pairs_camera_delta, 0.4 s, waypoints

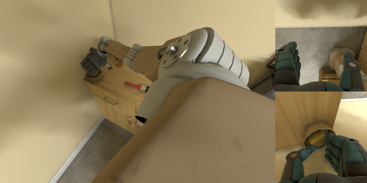R -337 -162 928, -58 48 66, -44 49 -75, 29, tips 0 -29 180, 43 26 183, 14 26 183, -14 26 183, -43 26 183. L -746 485 334, 0 60 80, 49 -70 53, 156, tips 0 97 180, 43 -93 183, 14 -93 183, -14 -93 183, -43 -93 183. Camera 717, 1 -60 -80

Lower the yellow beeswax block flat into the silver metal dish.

R: position x=+2 y=-9 z=-13 rotation rx=+0.0 ry=+0.1 rz=+0.0 grip=+1 thumb thumb_x=+0 thumb_y=-1 thumb_z=+0 index index_x=+0 index_y=+1 index_z=+0 middle middle_x=+0 middle_y=+1 middle_z=+0 ring ring_x=+0 ring_y=+1 ring_z=+0 little little_x=+0 little_y=+1 little_z=+0 | L: position x=+0 y=+0 z=+0 rotation rx=+0.1 ry=-0.1 rz=+0.0
